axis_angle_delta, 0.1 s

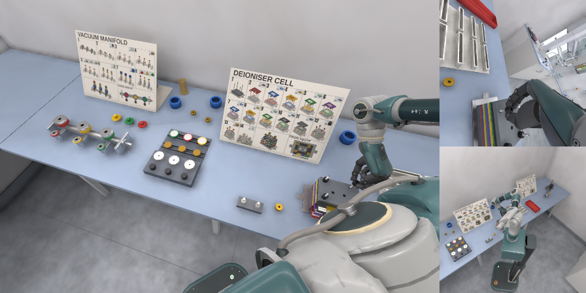R 161 -537 147, -8 29 -95, -100 -5 6, 7, tips 16 34 124, 24 55 125, 6 58 125, -10 43 56, -22 42 51. Base. Head -27 55. Camera 115 -39 717, 51 -25 -82, -45 -89 0

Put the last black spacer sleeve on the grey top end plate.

position: 0.0 0.0 -0.7; rotation: -0.85 -0.53 0.05 0.1; gripper: 0.0; thumb: 0.1 1.1 -0.4; index: -0.1 -0.5 -0.2; middle: 0.0 -0.6 -0.3; ring: 0.0 0.0 0.0; little: 0.0 0.0 0.0
